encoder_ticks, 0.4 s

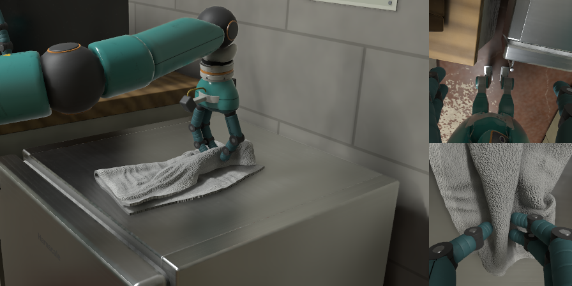R joints 116 65 -72 45 -87 92 96, 688 -394 890, 11 4 -99, -1 100 4, 20, tips 0 -18 145, 12 20 146, -12 18 147. L joints 151 42 -79 86 -58 100 -10, 438 -27 1057, 0 0 -100, 0 -100 0, 126, tips 0 75 145, 12 -74 147, -12 -74 147. Torso joints 337. Camera -43 -1039 1256, 70 63 -34, 68 -74 3
3371,2783,1233,2557,1063,3091,3146,20,0,-18,145,12,20,146,-12,18,147,3768,2523,1149,3025,1393,3181,1935,126,0,75,145,12,-74,147,-12,-74,147,337

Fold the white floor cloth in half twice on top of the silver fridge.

3370,2783,1233,2557,1063,3091,3146,6,0,-10,145,12,14,146,-12,10,147,3768,2523,1149,3025,1393,3181,1936,126,0,75,145,12,-74,147,-12,-74,147,337
